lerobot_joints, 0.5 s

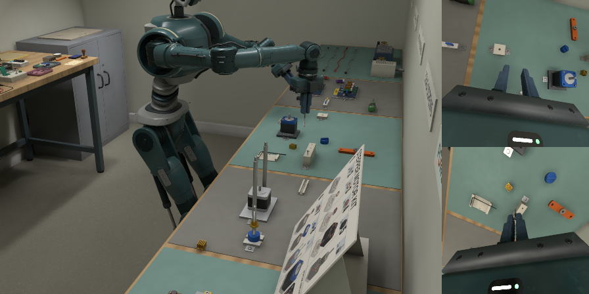R joints 95 26 -93 67 -85 91 -91, 575 -160 166, 0 0 -100, 73 68 0, 5. L joints 47 54 -51 132 -143 85 57, 473 198 148, 67 -6 -74, -10 -100 0, 26. Torso joints 420. Base. Camera 820 -1769 714, -30 87 -40, 94 33 0
{"right_j1.pos": 95.2, "right_j2.pos": 25.6, "right_j3.pos": -93.3, "right_j4.pos": 67.3, "right_j5.pos": -85.2, "right_j6.pos": 90.6, "right_j7.pos": -91.3, "right_grip.pos": 5, "left_j1.pos": 47.5, "left_j2.pos": 53.8, "left_j3.pos": -51.3, "left_j4.pos": 131.6, "left_j5.pos": -143.1, "left_j6.pos": 84.8, "left_j7.pos": 57.5, "left_grip.pos": 24, "t1.pos": 420.2, "forward.pos": 0.0, "left.pos": 0.0, "turn_left.pos": 0.0}

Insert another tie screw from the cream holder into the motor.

{"right_j1.pos": 94.3, "right_j2.pos": 18.3, "right_j3.pos": -91.1, "right_j4.pos": 74.9, "right_j5.pos": -86.1, "right_j6.pos": 91.3, "right_j7.pos": -137.9, "right_grip.pos": 0, "left_j1.pos": 47.5, "left_j2.pos": 53.8, "left_j3.pos": -51.3, "left_j4.pos": 131.6, "left_j5.pos": -143.1, "left_j6.pos": 84.7, "left_j7.pos": 57.5, "left_grip.pos": 24, "t1.pos": 420.2, "forward.pos": 0.0, "left.pos": 0.0, "turn_left.pos": 0.0}
